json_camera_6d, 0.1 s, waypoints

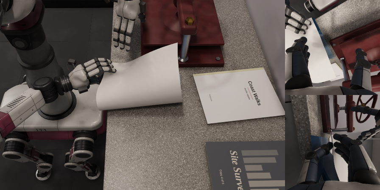R -120 -93 1048, 91 -33 24, 1 -57 -82, 0, tips 0 -6 143, 23 11 147, 0 11 145, -23 13 147. L -34 -222 1006, 5 59 81, 47 -73 50, 126, tips 0 76 145, 23 -74 147, 0 -74 147, -23 -74 146. Camera 856, 1 -57 -82
{"right": {"position": [-0.120, -0.093, 1.048], "rotation": [-0.407, -0.751, 0.520, 0.013, -0.574, -0.819], "gripper": 0.000, "thumb": [0.000, -0.006, 0.143], "index": [0.023, 0.011, 0.147], "middle": [0.000, 0.011, 0.145], "ring": [-0.023, 0.013, 0.147]}, "left": {"position": [-0.034, -0.222, 1.006], "rotation": [-0.883, -0.355, 0.308, 0.468, -0.728, 0.501], "gripper": 0.126, "thumb": [0.000, 0.076, 0.145], "index": [0.023, -0.074, 0.147], "middle": [0.000, -0.074, 0.147], "ring": [-0.023, -0.074, 0.146]}}

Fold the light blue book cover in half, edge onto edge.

{"right": {"position": [-0.119, -0.093, 1.050], "rotation": [-0.407, -0.756, 0.513, 0.012, -0.566, -0.824], "gripper": 0.000, "thumb": [0.000, 0.000, 0.140], "index": [0.023, 0.011, 0.147], "middle": [0.000, -0.001, 0.140], "ring": [-0.023, 0.012, 0.147]}, "left": {"position": [-0.030, -0.182, 0.972], "rotation": [-0.679, -0.495, 0.542, 0.731, -0.522, 0.439], "gripper": 0.126, "thumb": [0.000, 0.075, 0.145], "index": [0.023, -0.074, 0.146], "middle": [0.000, -0.074, 0.147], "ring": [-0.023, -0.073, 0.147]}}
